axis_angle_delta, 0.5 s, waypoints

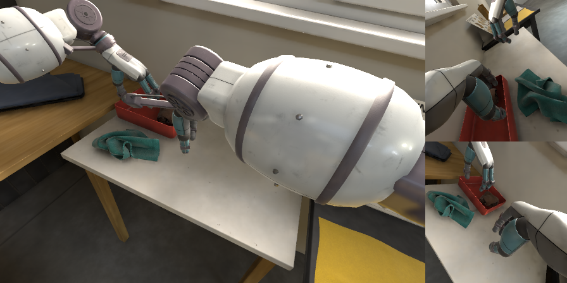R 687 31 144, 0 -1 -100, 91 42 -1, 30, tips 21 33 153, 30 83 155, 6 83 154. L 797 277 126, 7 -4 -100, -24 97 -6, 71, tips 21 -12 154, 30 -104 155, 6 -104 155. Base. Camera 335 -158 514, 70 23 -68, 40 -91 11

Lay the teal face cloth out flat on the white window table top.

right position: 1.4 8.3 -0.7; rotation: -0.01 -0.04 -1.00 3.3; gripper: 3.0; thumb: 0.0 0.0 0.0; index: 0.0 0.0 0.0; middle: 0.0 0.0 0.0
left position: -5.0 2.4 0.0; rotation: 0.25 0.55 0.80 8.1; gripper: 7.1; thumb: 0.0 0.1 -0.1; index: 0.0 0.0 0.0; middle: 0.0 0.0 0.0
base: 0.0 0.0 0.0
